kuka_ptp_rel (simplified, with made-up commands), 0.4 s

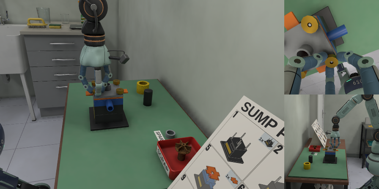R joints 0 6 123 1 42 145, 362 0 145, 0 1 -100, -83 -56 -1, 22, tips 0 -18 147, 16 10 147, -19 7 147. Torso joints 235. Base. Camera 331 -611 435, 26 86 -45, 96 -26 6

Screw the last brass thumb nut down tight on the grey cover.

PTP_REL {A1 -0.31, A2 -0.31, A3 -0.13, A4 -0.49, A5 0.42, A6 -34.37}
GRIP(29.0)
SET_thumb({thumb_x 0.0, thumb_y -2.6, thumb_z 0.4})
SET_index({index_x 2.8, index_y 2.2, index_z -0.5})
SET_middle({middle_x -3.4, middle_y 2.2, middle_z -0.3})
